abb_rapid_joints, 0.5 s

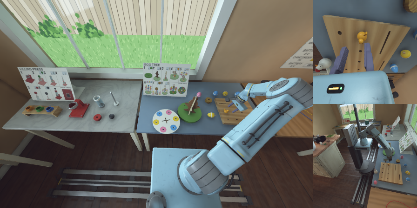R joints 54 57 20 81 -26 54 23, 521 -380 108, 7 14 -99, 94 32 11, 42. Torso joints 576. Base. Head 2 53. Camera 14 187 776, 61 2 -80, 4 -100 0
MoveAbsJ [54.0,57.1,20.5,81.4,-26.3,54.3,22.6], vmax, fine, tool0;
g_MoveTo 41.6;
Set_torso [576.0];
Set_base [0.0,0.0,0.0];
Set_head [2.0,52.7];

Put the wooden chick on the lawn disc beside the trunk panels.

MoveAbsJ [61.7,61.6,25.3,77.9,-9.6,56.7,32.3], vmax, fine, tool0;
Set_base [0.0,-0.2,0.0];
